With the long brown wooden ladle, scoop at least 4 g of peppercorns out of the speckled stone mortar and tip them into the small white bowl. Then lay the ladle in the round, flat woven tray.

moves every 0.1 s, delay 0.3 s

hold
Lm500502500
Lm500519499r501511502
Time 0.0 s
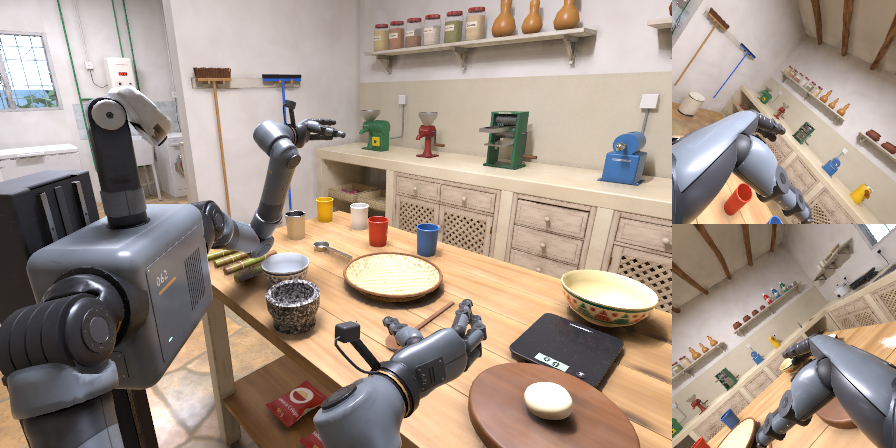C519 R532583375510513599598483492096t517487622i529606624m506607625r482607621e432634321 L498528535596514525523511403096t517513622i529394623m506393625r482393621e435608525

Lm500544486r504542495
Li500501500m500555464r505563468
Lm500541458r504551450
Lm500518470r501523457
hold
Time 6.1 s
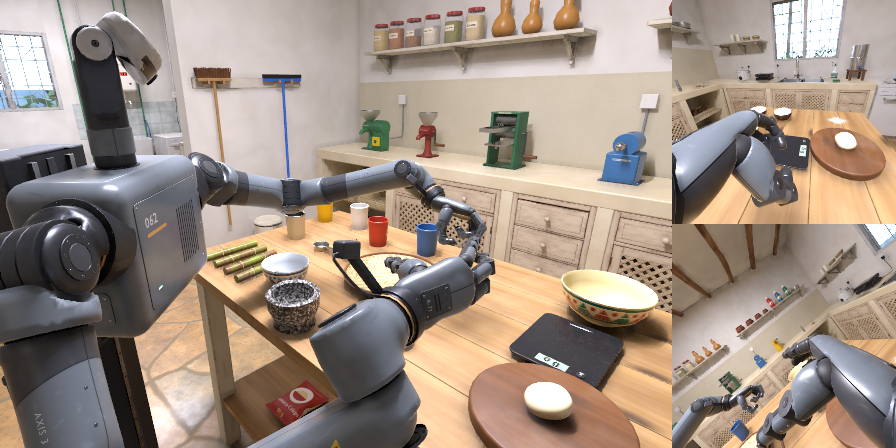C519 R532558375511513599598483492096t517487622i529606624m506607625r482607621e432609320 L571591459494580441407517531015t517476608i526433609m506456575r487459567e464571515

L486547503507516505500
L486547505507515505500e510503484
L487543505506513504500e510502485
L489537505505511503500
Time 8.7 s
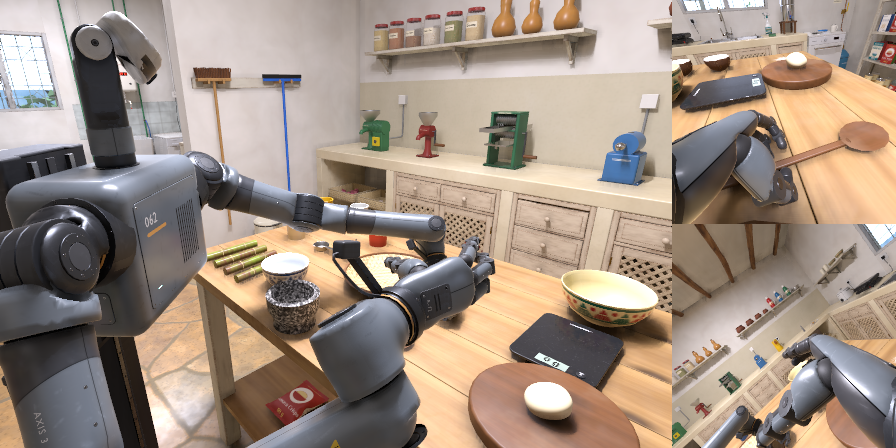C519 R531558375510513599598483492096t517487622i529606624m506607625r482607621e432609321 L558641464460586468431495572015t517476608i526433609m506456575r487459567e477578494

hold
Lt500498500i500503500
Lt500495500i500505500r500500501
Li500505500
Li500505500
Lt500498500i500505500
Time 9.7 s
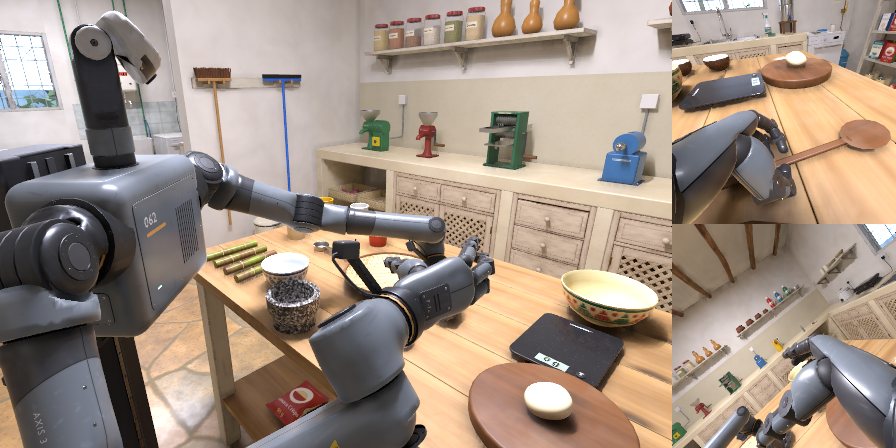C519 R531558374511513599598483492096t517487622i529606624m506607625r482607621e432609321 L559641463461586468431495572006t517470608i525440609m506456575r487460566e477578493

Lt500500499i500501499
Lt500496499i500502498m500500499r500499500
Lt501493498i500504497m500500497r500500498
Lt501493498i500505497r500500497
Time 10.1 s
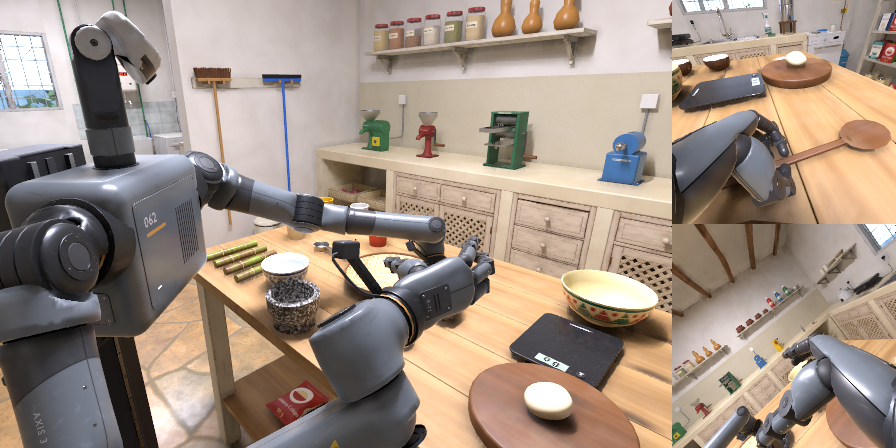C519 R531558374510513599598483492096t517487622i529606624m506607625r482607621e432609321 L559641464461586468431495572003t517470608i525445610m506456575r487460566e477578493

Lm500500497r500500497
Lt500493498i499507497m500500497r500500497
Lm500500497r500500497
Lm500500497r500500497
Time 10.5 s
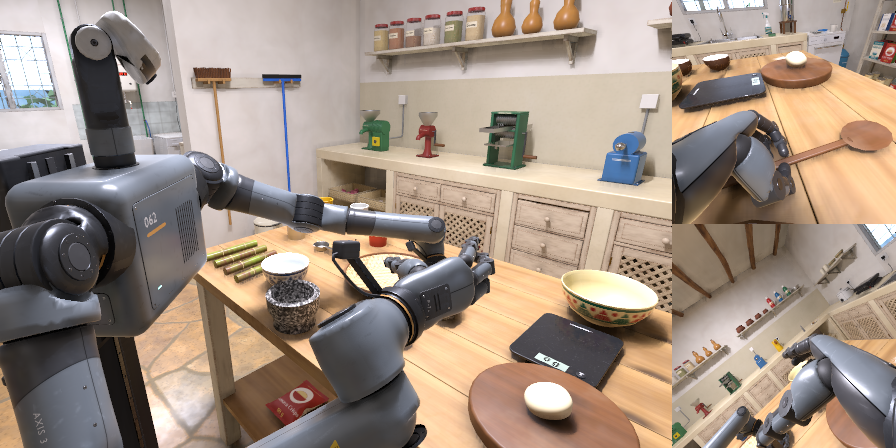C519 R531558374510513599598483492096t517487622i529606624m506607625r482607621e432609321 L558641464460586468431495572002t518469608i525445609m506456573r487460564e477578493

hold
L499498501i500506497m500500497r500499497
L499494501t501494498m500500497
L500489500m500500497r500499498
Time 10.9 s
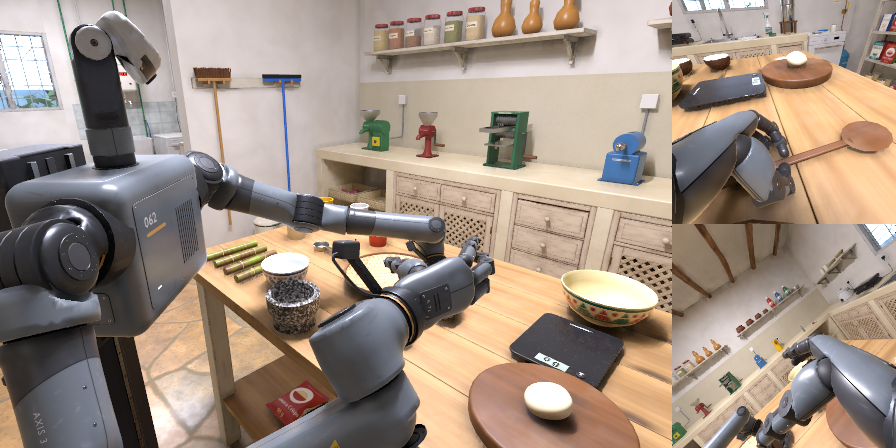C519 R531558374510513599598483492096t517487622i529606624m506607625r482607621e432609321 L558641464460586468431495572002t517469608i525446609m506456569r487459560e477578493

L500488499t501497498i500504497m500499498r500499499
L499492500r500499500
Lr500500501
L500499500t501497499i500503498m500500501
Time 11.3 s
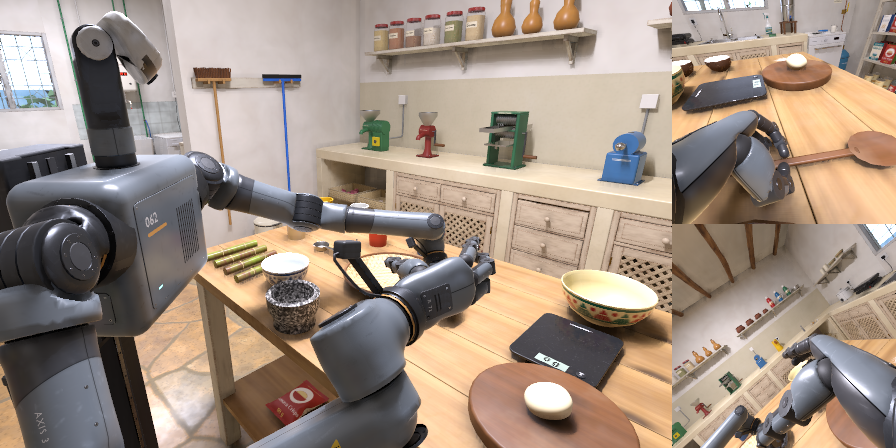C519 R532558375510513599598483492096t517487622i529606624m506607625r482607621e432609321 L558638464460586468431495572001t517468608i525446610m506456565r487458557e476578495

hold
hold
hold
Lt501496499i500504498r500500501
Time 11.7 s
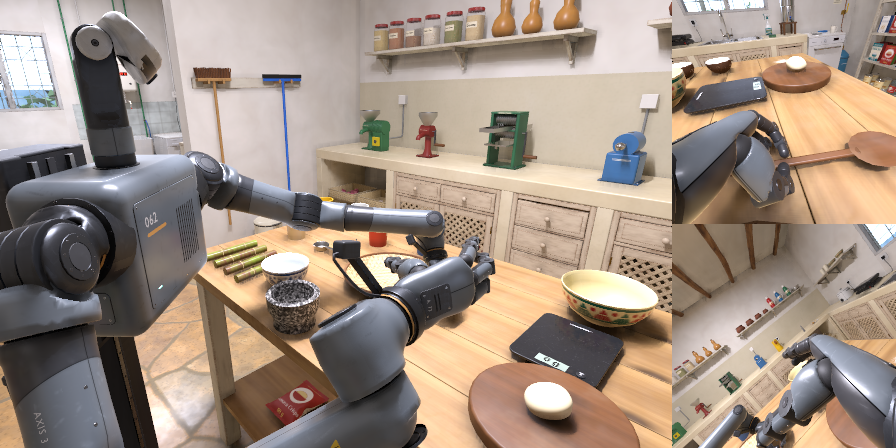C519 R532558375510513599598483492096t517487622i529606624m506607625r482607621e432609321 L558637464460586468431495572001t517468607i525446609m506455565r487458558e476578496

R500501500e498498502 L500496500e501494501
Re496496503 L500492500e501490501
Re494493505 L500488500e501488500
Re493491506 L499487500e500486499
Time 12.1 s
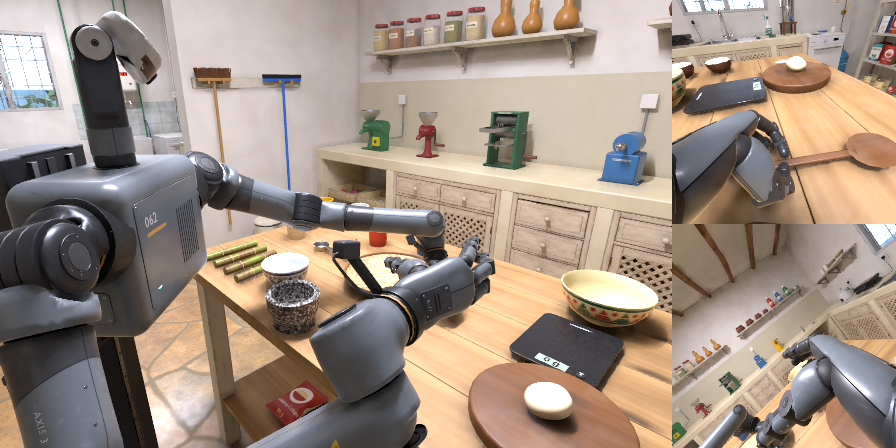C519 R532558374511513599598483492096t517487622i529606624m506607625r482607621e432609321 L558637464460586468431495572001t517468608i525446609m506455566r487458558e476577496

Re492489506 L499484500e500483499
Re491487506 L499482500e500482500
Re491486507 L500481500e500481500
Re491486508 L500480500e501480499
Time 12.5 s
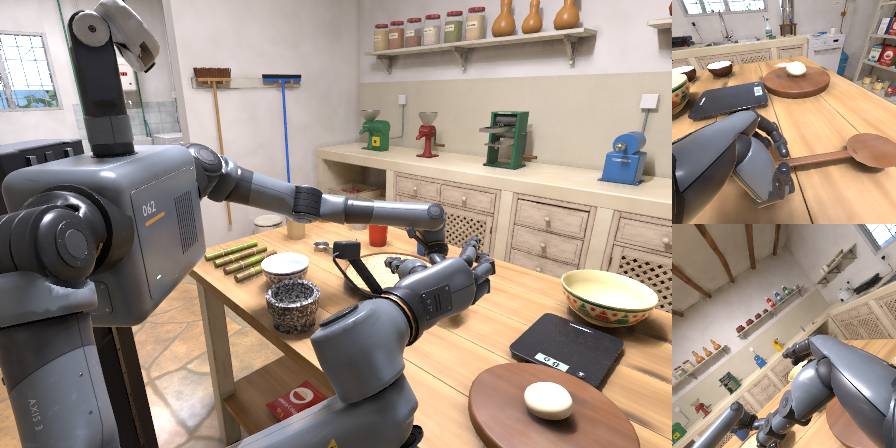C519 R532558374511513599598483492096t517487622i529606624m506607625r482607621e430606322 L558631464460586468431495572001t517468608i525446609m506455566r487458559e476572496

Re492485508 L500480500e501480499
Re493486507 L499481500e500481500
R500500500e494487506 L499483500e500483500
Re495489505 L500486500e500486499
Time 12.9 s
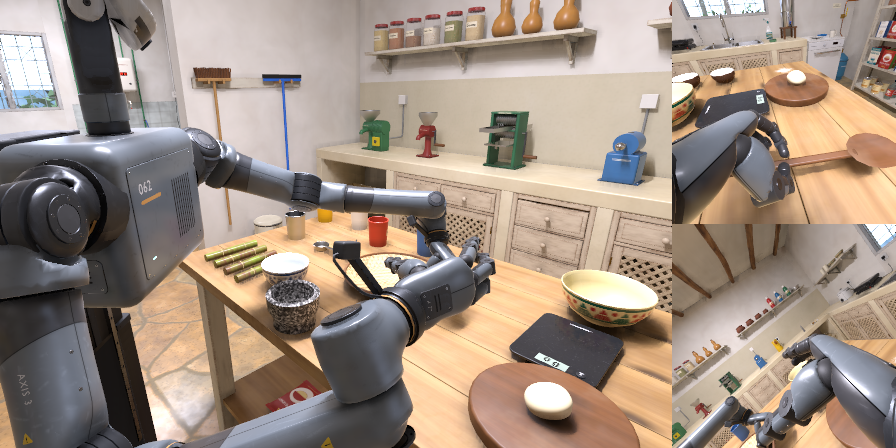C519 R531558375510513599598483492096t517487622i529606624m506607625r482607621e426600325 L558623464460586468431495572001t517468608i525446609m506455566r487458559e476564496

Re496492504 L500489500e501489499
L500492499e501492500
R500499500 L500496500
R500499500
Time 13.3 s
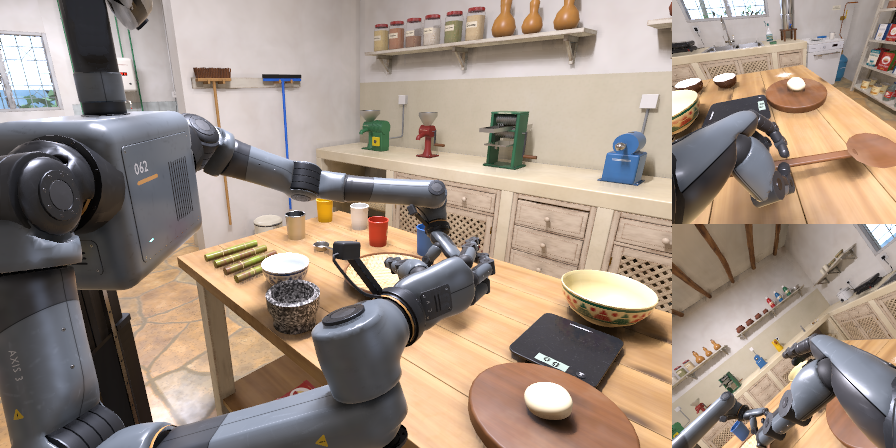C519 R531558375510513599598483492096t517487622i529606624m506607625r482607621e423595328 L558616464460586468431495572001t517468608i525446609m506455566r487458559e476557496

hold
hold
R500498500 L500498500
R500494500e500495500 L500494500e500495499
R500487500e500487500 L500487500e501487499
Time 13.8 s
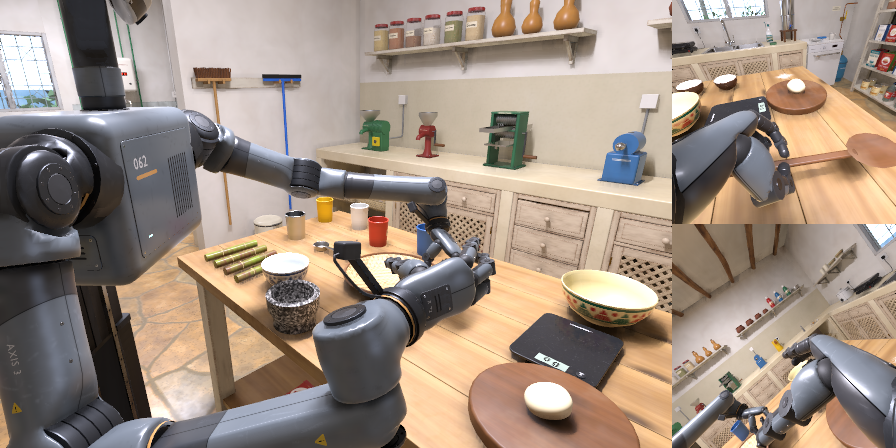C519 R532558375510513599598483492096t517487622i529606624m506607625r482607621e423593329 L558615464460586468431495572001t517468608i525446609m506455566r487458559e476555496

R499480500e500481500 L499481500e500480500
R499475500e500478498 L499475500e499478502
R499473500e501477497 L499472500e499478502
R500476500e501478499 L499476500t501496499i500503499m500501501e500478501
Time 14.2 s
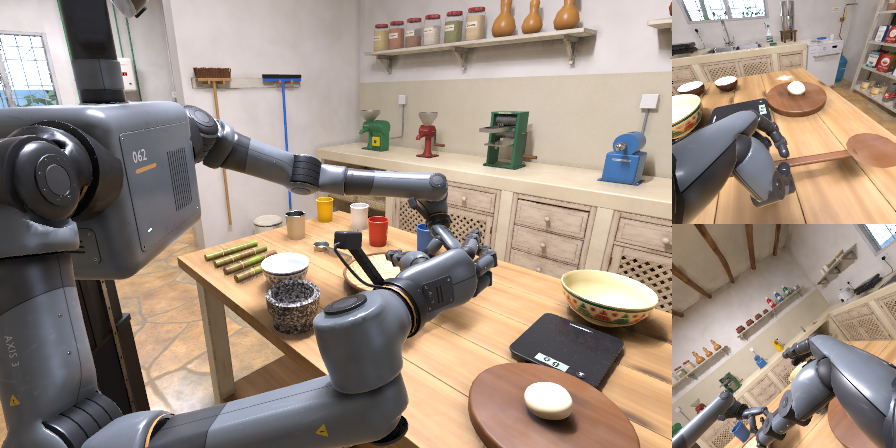C519 R532554375510513599598483492096t517487622i529606624m506607625r482607621e423591329 L559611464460586468431495572001t517468608i525446609m506455566r487458559e476552496

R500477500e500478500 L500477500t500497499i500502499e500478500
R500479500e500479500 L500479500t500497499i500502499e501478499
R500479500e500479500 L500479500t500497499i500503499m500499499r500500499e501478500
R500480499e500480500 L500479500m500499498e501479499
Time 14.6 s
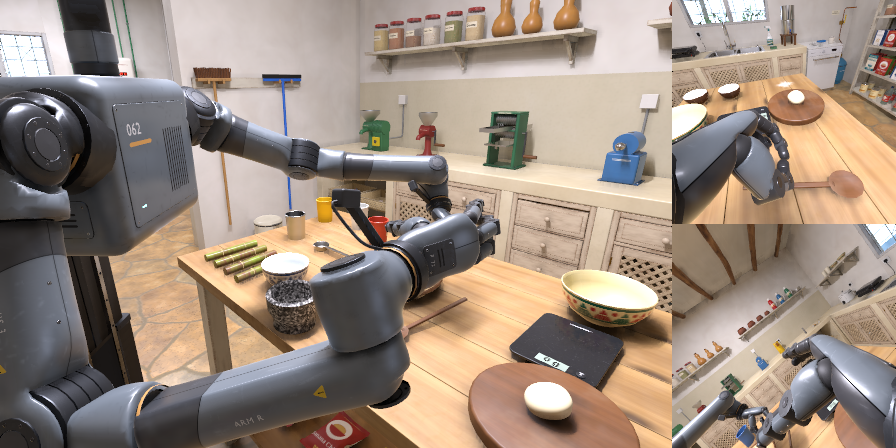C519 R531543375510513599598483492096t517487622i529606624m506607625r482607621e423581328 L558600464460586468431495572000t518464607i524450608m506456566r487458559e476543497

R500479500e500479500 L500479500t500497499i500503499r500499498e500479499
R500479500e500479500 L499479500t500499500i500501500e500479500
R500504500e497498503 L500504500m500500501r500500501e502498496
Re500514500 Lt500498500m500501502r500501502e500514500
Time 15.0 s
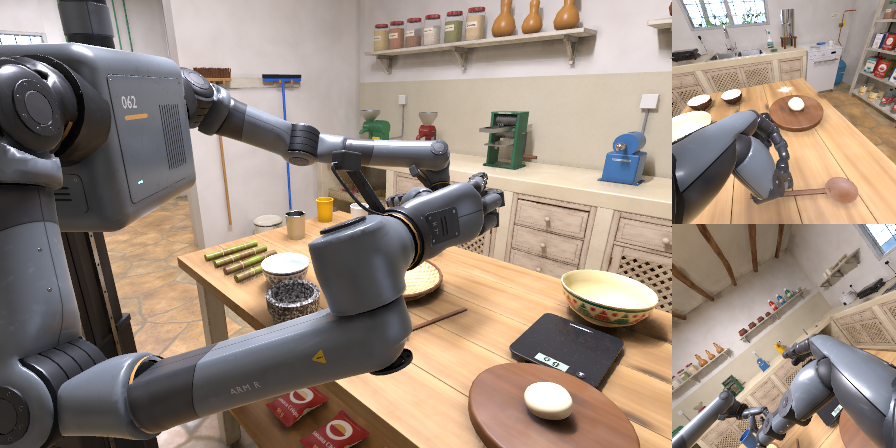C519 R532534375510513599598483492096t517487622i529606624m506607625r482607621e423572328 L558591464460586468431495572000t518463606i524451607m506455565r487458558e476533497

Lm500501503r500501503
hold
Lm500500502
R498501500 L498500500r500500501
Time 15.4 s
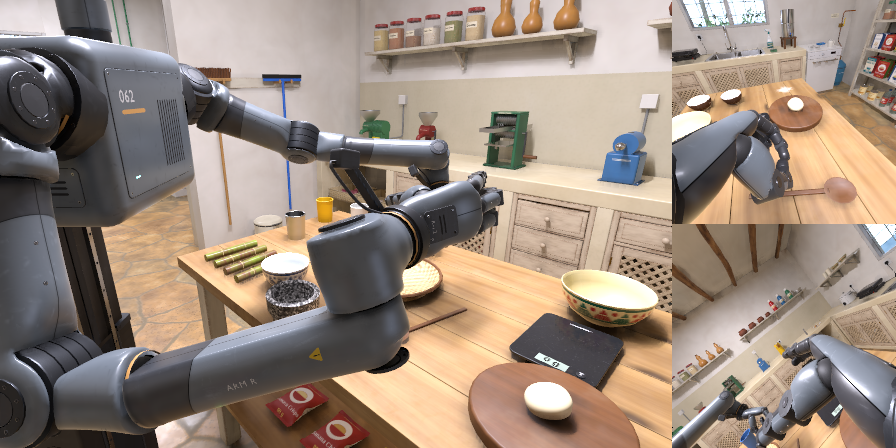C519 R531535375510513599598483492096t517487622i529606623m506607625r482607621e423570328 L558591464460586468431495572000t517463607i524451608m506456566r487458559e476532496

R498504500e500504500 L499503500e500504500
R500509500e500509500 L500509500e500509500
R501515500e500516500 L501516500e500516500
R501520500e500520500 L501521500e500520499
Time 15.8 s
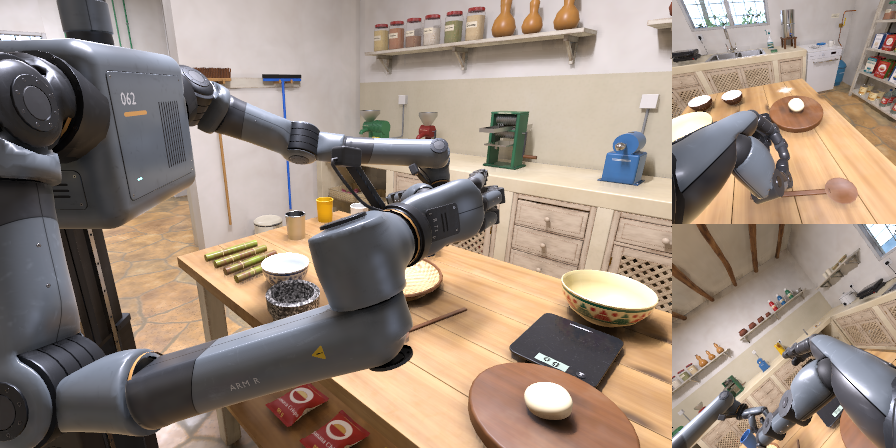C519 R531535375510513599598483492096t517487622i529606623m506607625r482607621e423571328 L558591464460586468431495572000t517463607i524451608m506456568r487458561e476532497

R500525500e499522501 L500525500e501522498
R500526500e498522502 L500525500e501522497
R499523500e499521501 L499523499e500521499
R499520500e500520500 L500520499e500520500
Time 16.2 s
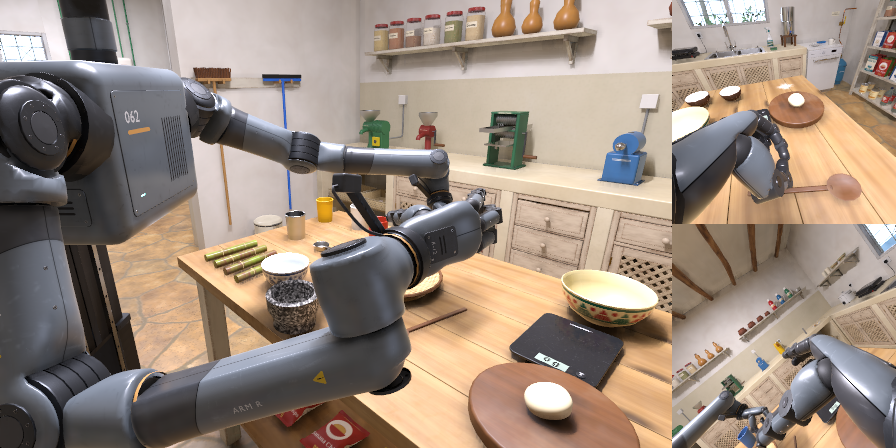C519 R532542375510513599598483492096t517487622i529606623m506607625r482607621e423577328 L558599464460586468431495572000t517463607i524451608m506456568r487458561e476538497

R500520500e500520500 L500520501e500520500
R500519500e501520499 L500519500e500520501
R500519500e501521499 L500520500e500521501
R500520500e501521499 L500520500e500522501
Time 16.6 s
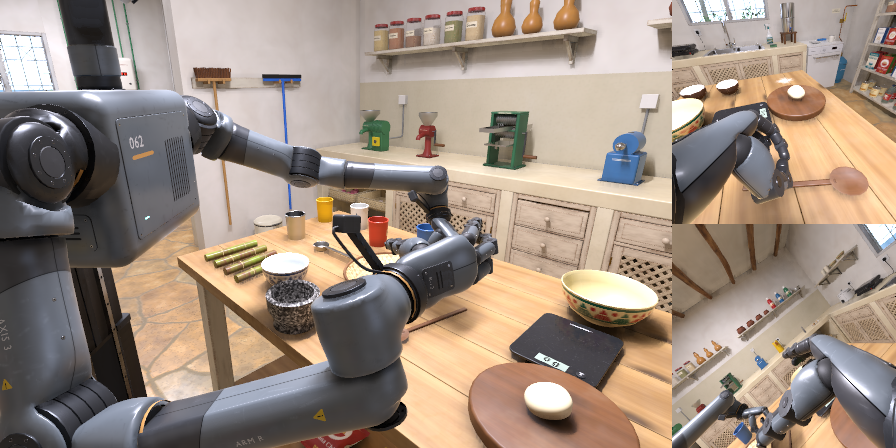C519 R531552375510513599598483492096t517487622i529606623m506607625r482607621e423586329 L558609464460586468431495572000t517463607i524451608m506456568r487458561e476548496

R500522499e500522500 L499522500e500522500
R500521500e500521500 L500521500e500521500
R500520500e500521500 L500520500e500521500
R500520500e500521500 L500520500e500521500
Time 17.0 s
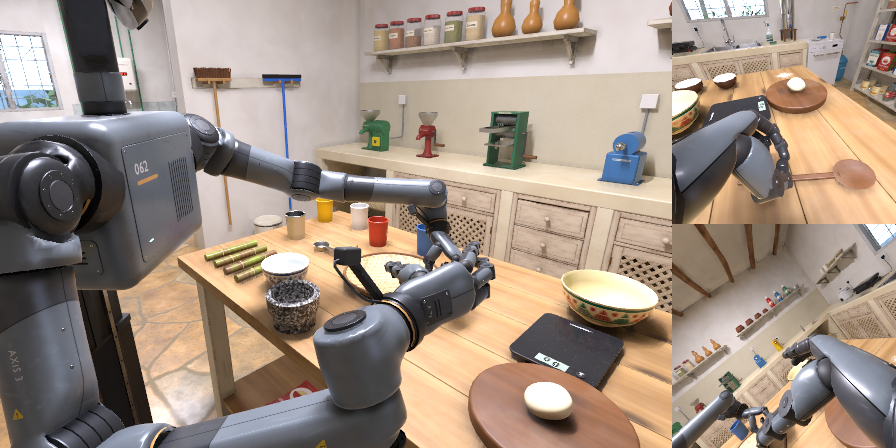C519 R532561375510513599598483492096t517487622i529606623m506607625r482607621e423595328 L558618464460586468431495572000t517463607i524451608m506456568r487458561e476557496

R500521500e500521500 L499521500e500521500
R499521500e500521500 L500520500e500521500
R499517500e501521499 L500517500e499520502
R500511500e502517498 L500511500e499517503
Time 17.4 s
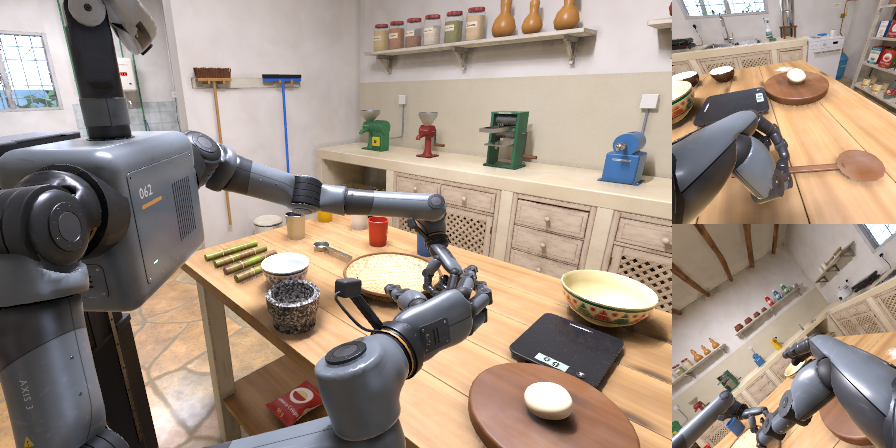C519 R532570375510513599598483492096t517487622i529606623m506607625r482607621e423604328 L558627464460586468431495572000t517463607i524451608m506456568r487458561e476566496

R500505500e502508498 L500505500e499509502
hold
hold
hold
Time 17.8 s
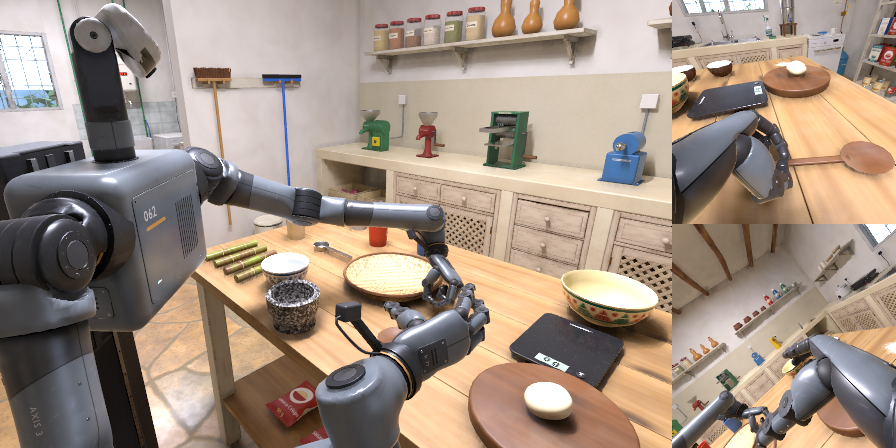C519 R532577375510513599598483492096t517487622i529606623m506607625r482607621e423613328 L558633464460586468431495572000t517463607i524451608m506456568r487458561e476574497

hold
L500503496502502500500
L500506492503503500500t501500500i500498500m500500501r500501501
L500507491503503500500t500505500i501490501m500500504r500501504
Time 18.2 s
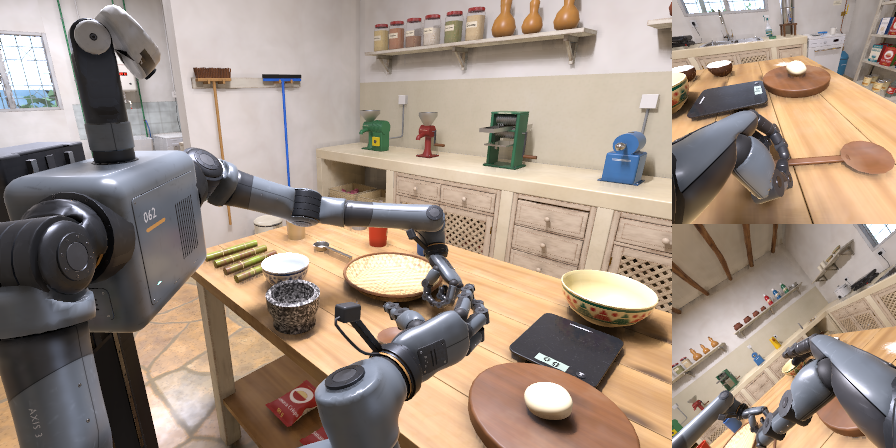C519 R531577375510513599598483492096t517487622i529606623m506607625r482607621e423613328 L558633464460586468431495572000t517463607i524451608m506456568r487458561e476575497

L501507494502503500500t500510502i501485501m500500506r500501505
L501506497502502500500i501487500r500501505
L500507498t500506500i501492500
L500507500r500500501
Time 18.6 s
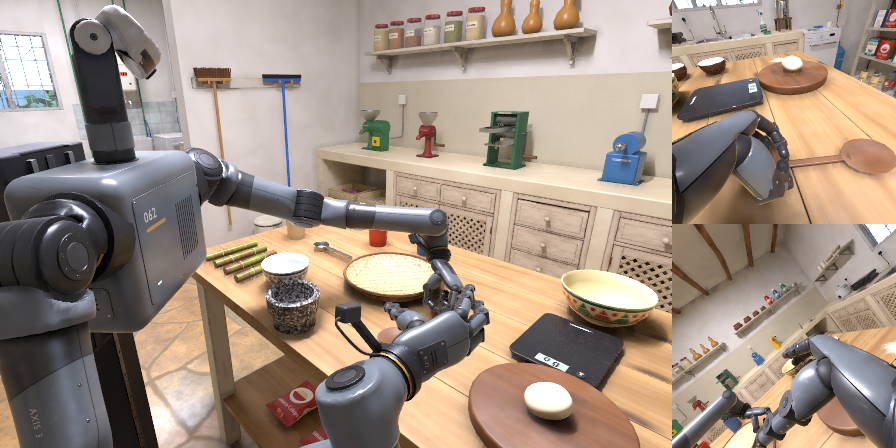C519 R532577374510513599598483492096t517487622i529606623m506607625r482607621e423613328 L558636461459587472434492575000t517465607i525445609m506456571r487459563e477575495

L500507500
L500507500
L500507500
L500506500
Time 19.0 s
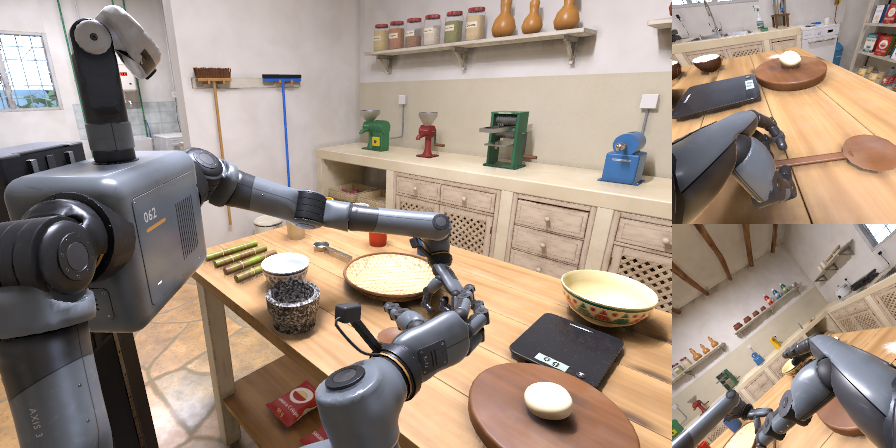C519 R532577375510513599598483492096t517487622i529606623m506607625r482607621e423613328 L559638461458587474435491575011t517473608i526434609m506456575r487460567e479575492

L500506500
hold
hold
L499505501
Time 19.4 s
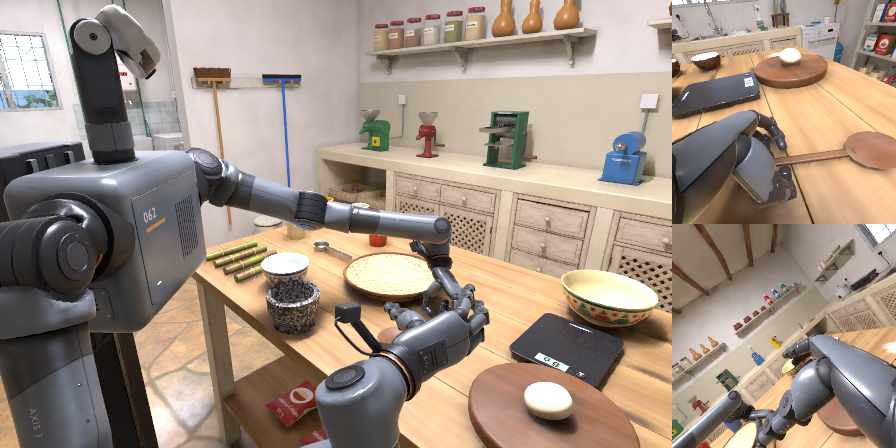C519 R531577374510513599598483492096t517487622i529606623m506607625r482607621e423613328 L559641460459587474435492575011t517473607i526434609m506456575r487460566e480575490

hold
Lr500499502
hold
hold
L499503501
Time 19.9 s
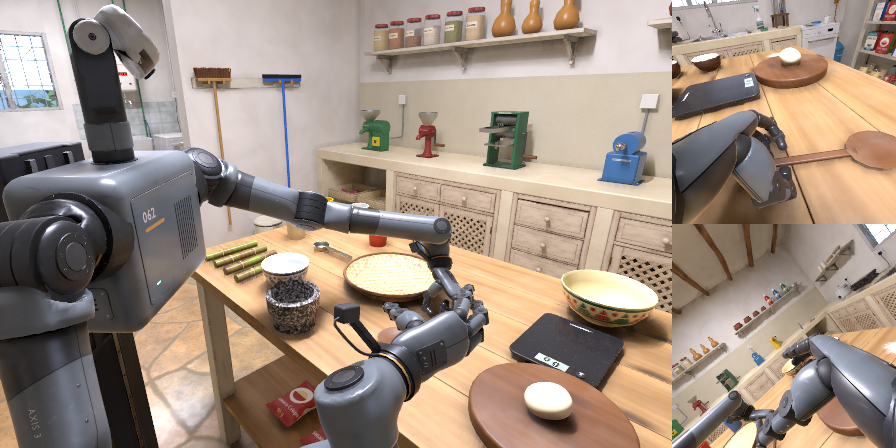C519 R531577374510513599598483492096t517487622i529606623m506607625r482607621e423613328 L559641460460588474435492575011t517473607i526434609m506456575r487460566e480575489

Lt500495500i499505500r500500501
hold
Li499505500
Li499505500
Li499505500
Lt500499500i500505500
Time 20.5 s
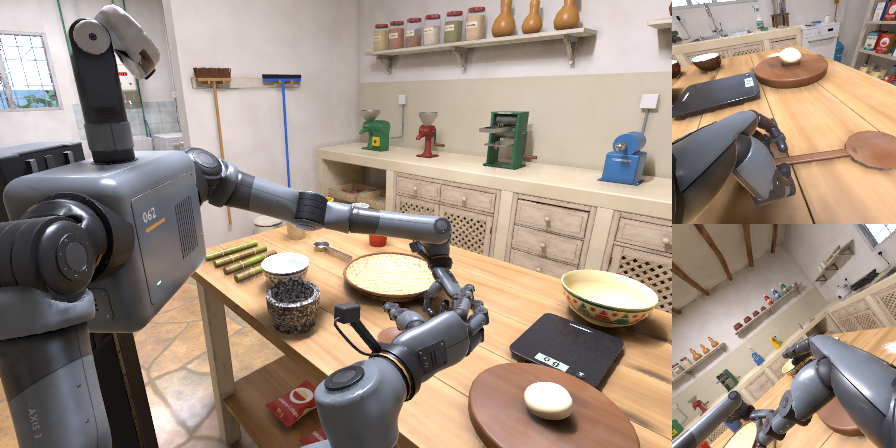C519 R531577374510513599598483492096t517487622i529606623m506607625r482607621e423613328 L559641460459588474435492575005t517469607i525439609m506456575r487460566e480575490

Lt500497500i500505500
Lt500496500i500501500
Lt500496500i500500499
Lt500499499i500503498
Lt501497498i500506497m500500498r500500498
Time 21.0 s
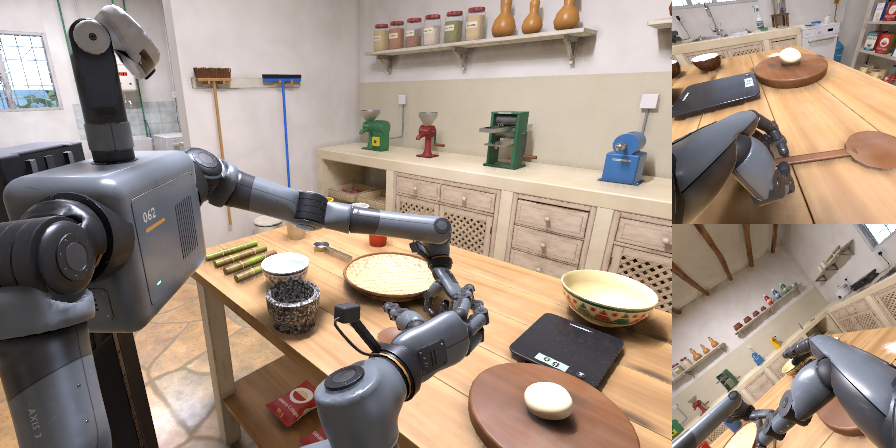C519 R531577374510513599598483492096t517487622i529606623m506607625r482607621e423613328 L559641460459588474435492575000t517467608i525444610m506456575r487460566e480575489

Lt501495497i499508496m500500497r500500497
Lm500500497r500500497
L498503501m500500497r500500497
Lm500500497r500500497
Lm500500497r500500497
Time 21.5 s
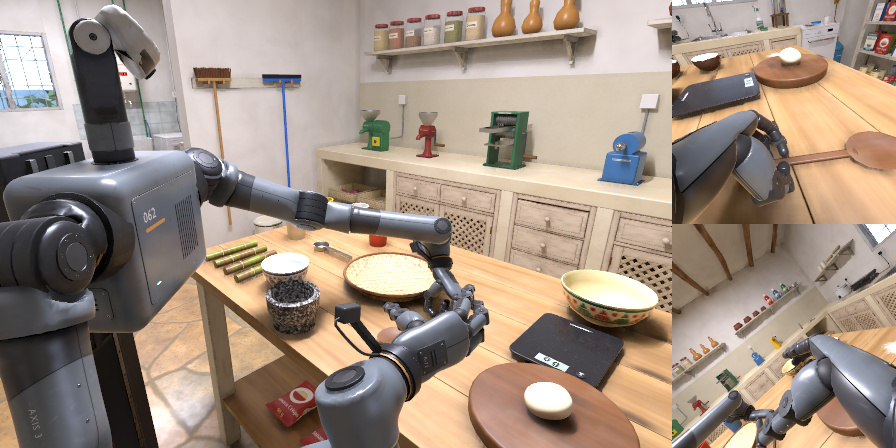C519 R531577374510513599598483492096t517487622i529606623m506607625r482607621e423613328 L559641460459587474435492575000t517467608i525445609m506456572r487459565e480575489

hold
Lm500500497r500500497
hold
hold
L498501501m500500497r500499498
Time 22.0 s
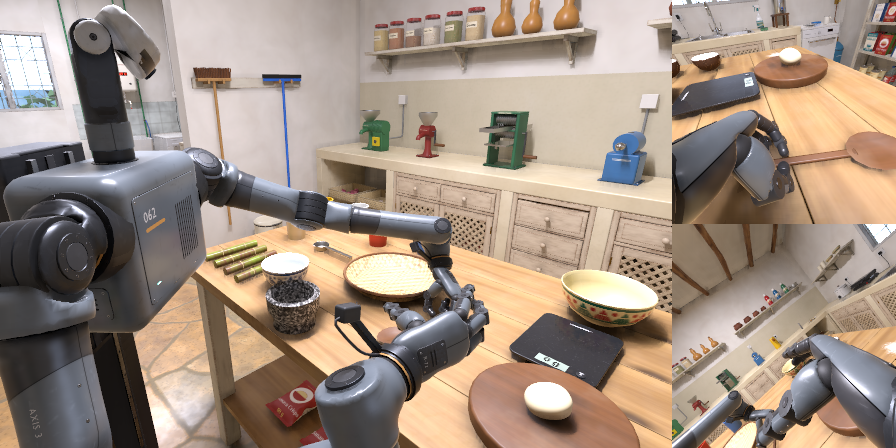C519 R531577374510513599598483492096t517487622i529606623m506607625r482607621e423613328 L559641460459587474435491575000t517467608i525445609m506456568r487459560e480575489

L498499501
L499496501i500506497m500499498
L500492500t501495498i500505498r500499499
L500490500t501496498i500504498r500499500
L500490500t501498499i500503498m500500502r500500501
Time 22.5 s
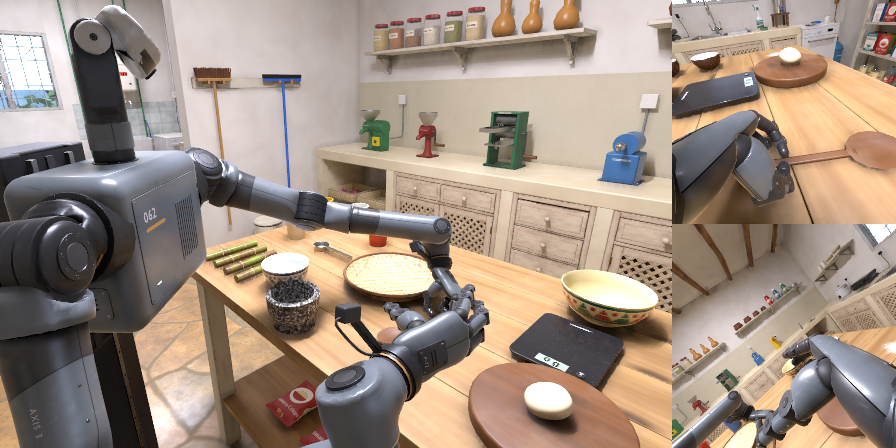C519 R532577375510513599598483492096t517487622i529606623m506607625r482607621e423613328 L559641460458587474435491575000t517467608i525445609m506456564r487458557e479575490

L499494500m500501503r500501503
Lm500501503
L500500500t501496498
hold
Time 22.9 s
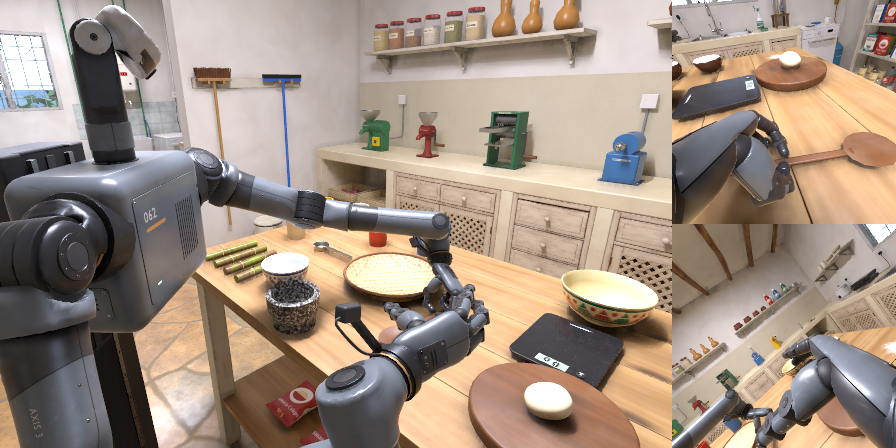C519 R532577375510513599598483492096t517487622i529606623m506607625r482607621e423613328 L559637461458587474435491575001t517467608i525445610m506455564r486458557e478575492

R500501498 L500498499i500504498
R500505489500502502500 L498495500500502499500t500495498
R499511478501505504500 L496492501501503498500
R498515470501507505500 L494489500502504498500
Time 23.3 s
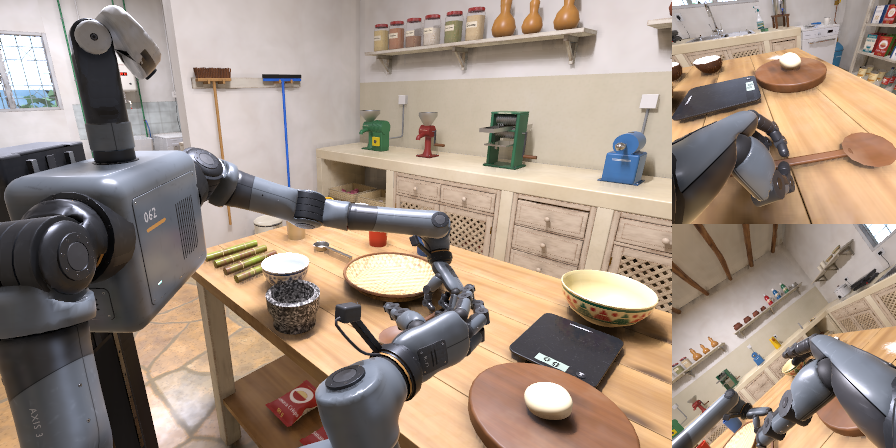C519 R532577375510513599598483492096t517487622i529606623m506607625r482607621e423613328 L559637461458587474435491575000t517467608i525445609m506456567r487459560e478575493

R496517465501508506500 L492485499503505497500
R495519460501509506500 L490483500503506496500
R493521456501510507500 L489483500503507496500r500500499
R490521454501511507500e477499496 L488483500503507496500m500500499e492494516
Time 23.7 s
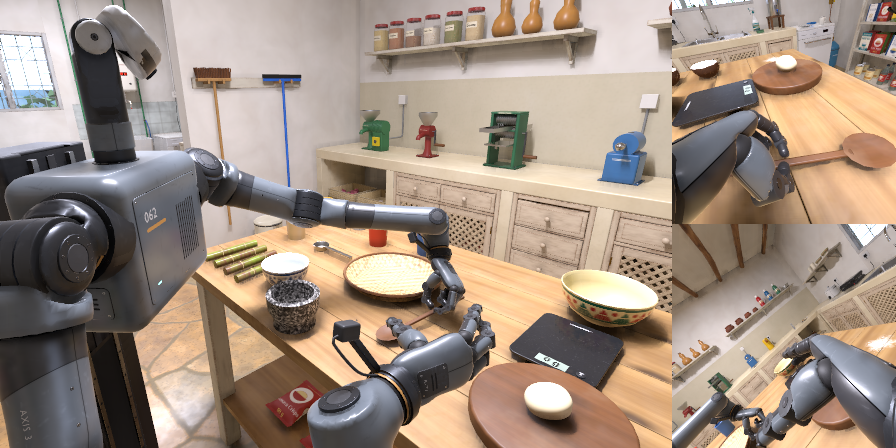C519 R532581366516513598598488486096t517487622i529606623m506607625r482607621e419613326 L557634461459589477438491578000t517467608i525445609m506456567r487459560e477575496

R488521453501511507500e477499497 L487483500503508496500t501494498i500505498m500499498r500499498
R486521454500511507500 L486483500502508495500i500504498
R484521453500511507500 L485484500502508495500t501494497
R482519455500510507500 L485484500503508495500m500500499r500500499
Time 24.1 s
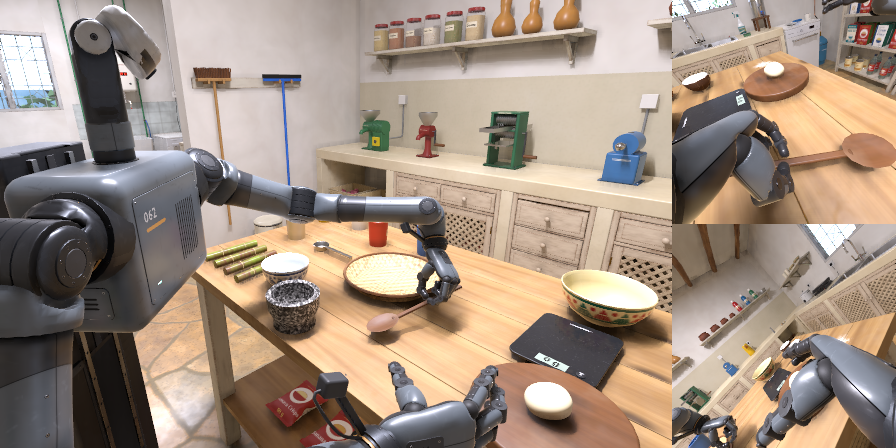C519 R530589350527514595596497473096t517487622i529606623m506607625r482607621e410612323 L554627461463592485444491582000t517467608i525445609m506456567r487459559e472574503

R481517457500510507500 L484485500503508495500
R481514461500509506500 L484486499502508495500m500500499
R482512465500508505500 L485488499502507495500
R483510470500507504500 L487490500501506496500
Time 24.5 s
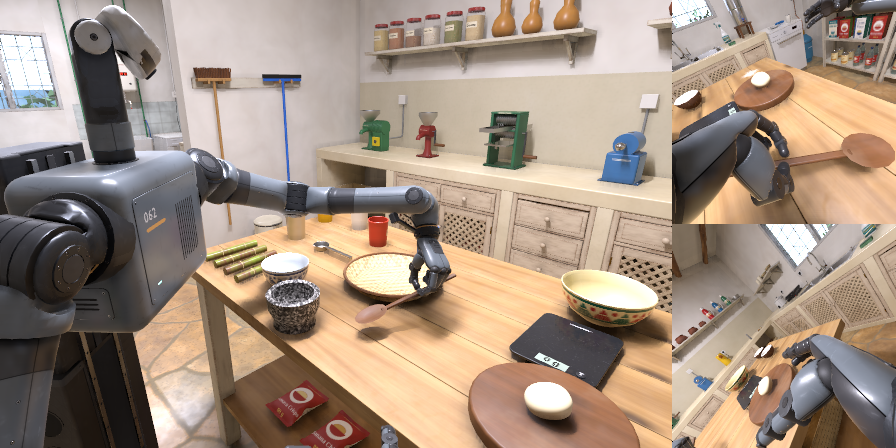C519 R524599327542518589589508456096t517487622i529606623m506607625r482607621e400611320 L547619461470595494454491589000t517467608i525445610m506455565r487458558e468572510

R486508476500506504500 L490493500501505497500t501495497i500503498m500500501
R492504486 L494496500r500500501
R498501495 Lm500500502
R500500499499501500500 Lt501495498
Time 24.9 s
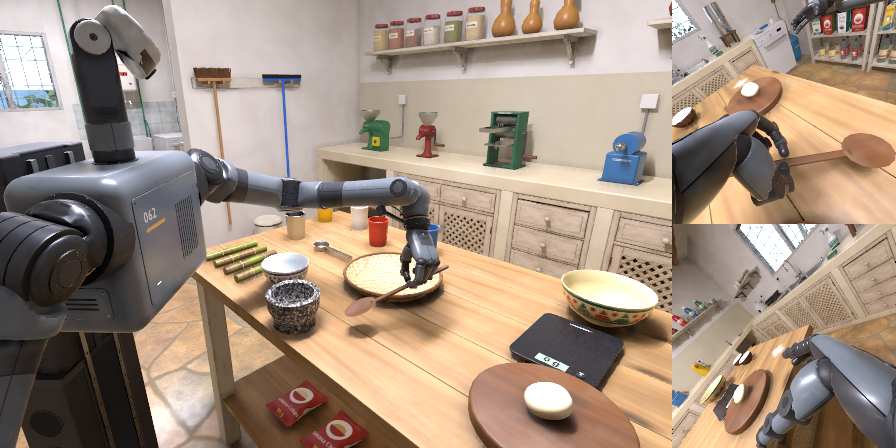C519 R517604312551521584583515446096t517487622i529606623m506607625r482607621e392608318 L542615461477597500462491592000t517467608i525445610m506455564r487458557e463571515

hold
R500500501500500500500
L500500500
R500499500e502501503
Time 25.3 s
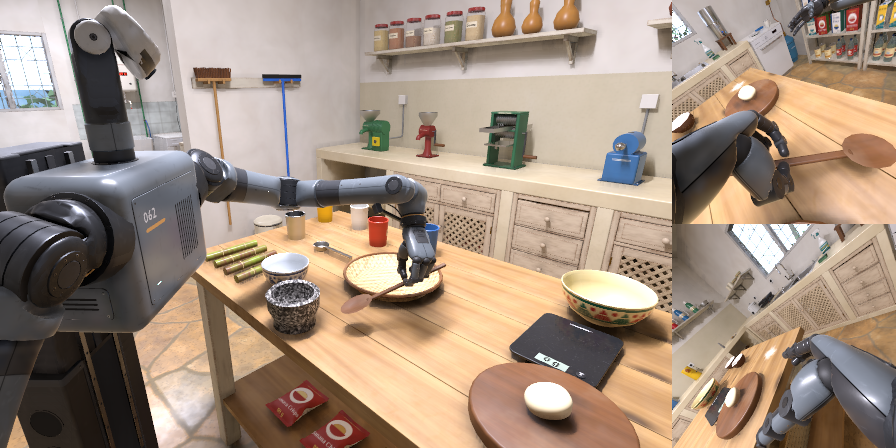C519 R514606307554523581580516442096t517487622i529606623m506607625r482607621e390607318 L540613461479598501465491593000t517467608i525445610m506455566r487458558e462570516

R500497500e502499503
R500495500e501496501
R500493500e500493500 Le500494500
R500491500e500491500 Le500492499
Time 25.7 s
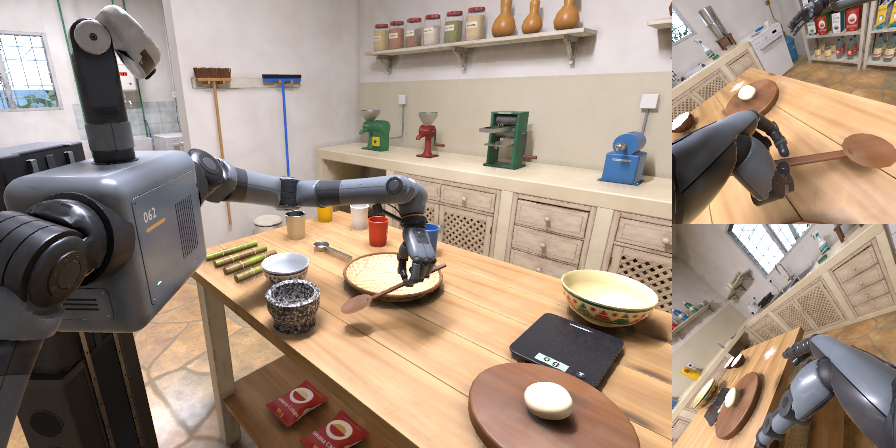C519 R514606307554523581580516442096t517487622i529606623m506607625r482607621e390608318 L540613461478598501465491593000t517467608i525445610m506455566r487458558e462570516

R500489500e500489500 Le499492499
R500487500e500487500 L500501500e499492498
R500485500e500485500 Le499491498
R500484501e500483501 Le499490497
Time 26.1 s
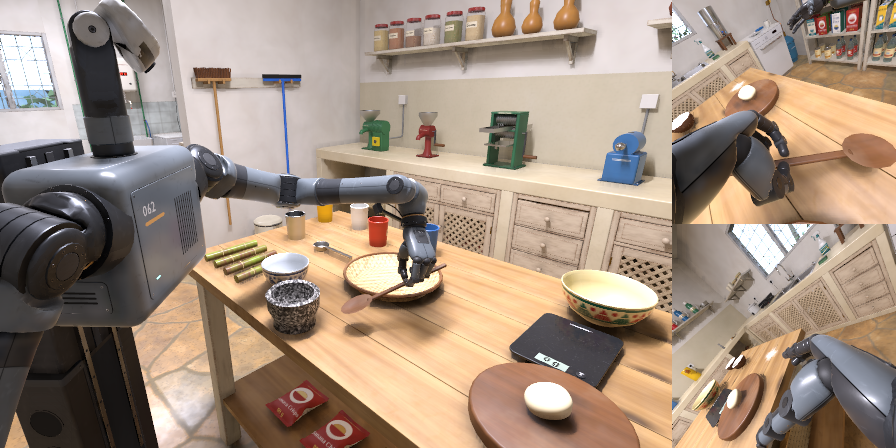C519 R515603307554523581580516442096t517487622i529606623m506607625r482607621e390605319 L540613461478598501465491593000t517467608i525445610m506455566r487458558e462568516

R499483501e500482501 Le499489497
R499481500e500481500 Le499487497
R500480500e500480500 Le499487497
R500479500e500479500 Le499487496
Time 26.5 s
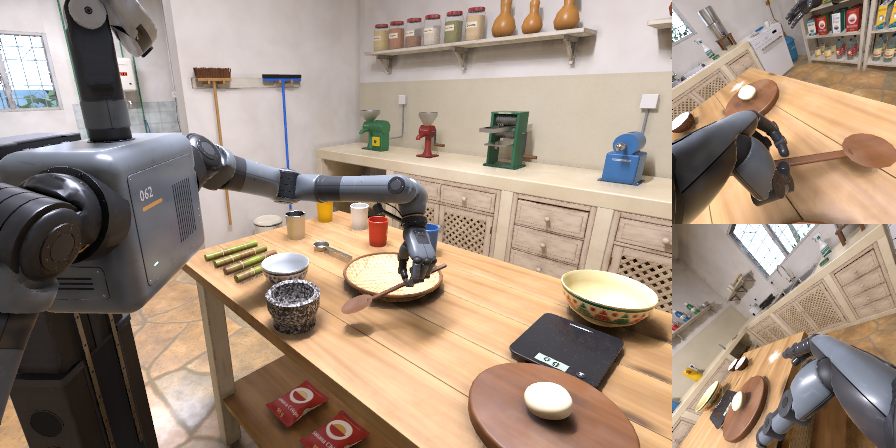C519 R515596307554523581580516442096t517487622i529606623m506607625r482607621e390599319 L540614461478598501465491593000t517467608i525445610m506455566r487458558e462564515

R500478500e500479500 Le499487496
R500478500e500479499 Le500486496
R500478500e500479499 Le500487495
R500477500e500479499 Le500487495
